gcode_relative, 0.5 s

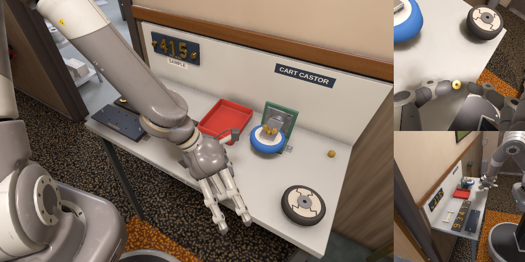R 370 -252 41, 10 -56 -82, -93 -34 12, 28, tips 0 -27 158, 30 124 157, 0 24 160, -30 125 157. Base. Camera 26 -304 597, 64 27 -72, 35 -93 -4

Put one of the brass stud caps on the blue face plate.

G91 G1 X-0.7 Y-0.2 Z-5.2 A-0.5 B-0.1 C-0.1 S27.2
